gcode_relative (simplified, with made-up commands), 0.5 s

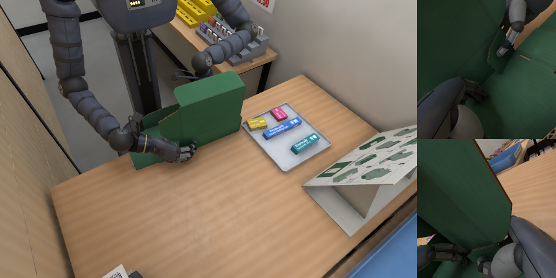R 504 -58 49, -18 92 -35, 98 17 -7, 19, tips 15 34 122, 21 67 124, 4 70 124, -12 70 122, -27 71 109. L 441 46 17, 1 0 -100, -96 29 -1, 82, tips 15 2 124, 21 -96 126, 4 -95 125, -13 -96 122, -27 -96 107. Base. Camera 963 -307 734, -50 36 -79, 54 84 4

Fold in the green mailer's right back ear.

T1 G91 G1 X7.4 Y9.3 Z-1.8 A0.4 B-0.8 C0.9 S0.0
T1 M100 (thumb) 0.9 9.7 -2.4
T1 M100 (index) 0.0 -6.6 -1.3
T1 M100 (middle) 0.0 -6.8 -1.4
T1 M100 (ring) 0.0 -5.1 0.0
T1 M100 (little) -0.1 -5.3 0.0
T2 G91 G1 X0.0 Y0.0 Z0.0 A0.0 B0.0 C0.0 S85.7
T2 M100 (middle) 0.0 -1.0 0.0
